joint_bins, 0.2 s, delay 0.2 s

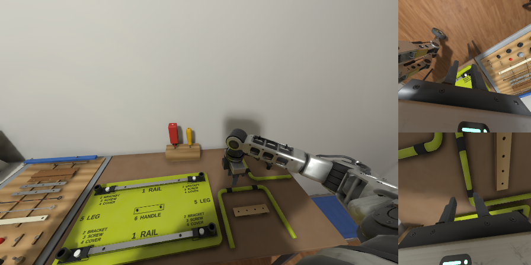R joints 30 57 -40 105 60 -96 142, 395 -328 78, -2 -5 -100, -95 30 1, 40. L joints 69 101 -61 128 -81 94 -40, 279 399 264, 1 -1 -100, 92 38 0, 29. Torso joints 469. Base. Head -25 34. Camera 120 -38 562, 75 -36 -55, -43 -90 0

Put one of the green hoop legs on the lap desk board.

119 132 129 125 129 141 124 92 128 128 128 128 128 128 128 67 128 128 128 128 128 128
